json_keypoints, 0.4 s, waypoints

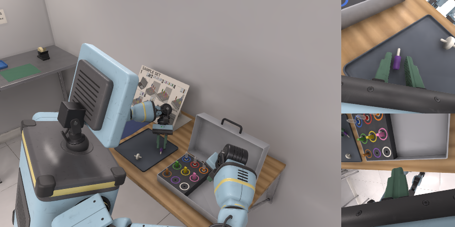R 505 -175 216, -2 45 -89, 28 -85 -44, 0. L 534 272 31, -45 -61 -64, -81 59 1, 26. Base. Camera -18 -733 1022, 43 71 -56, 86 -52 0
{"right": {"points": [507.0, -229.0, 323.2, 502.2, -166.4, 220.4, 507.9, -183.5, 211.7]}, "left": {"points": [588.3, 346.2, 108.4, 515.2, 286.0, 31.2, 552.2, 258.9, 30.8]}, "base": [0.0, 0.0, 0.000]}

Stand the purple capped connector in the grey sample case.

{"right": {"points": [506.7, -229.0, 323.2, 502.2, -166.2, 220.5, 507.9, -183.5, 211.7]}, "left": {"points": [587.9, 346.8, 96.0, 515.1, 286.0, 19.0, 552.3, 259.2, 18.7]}, "base": [-0.2, 0.0, 0.000]}
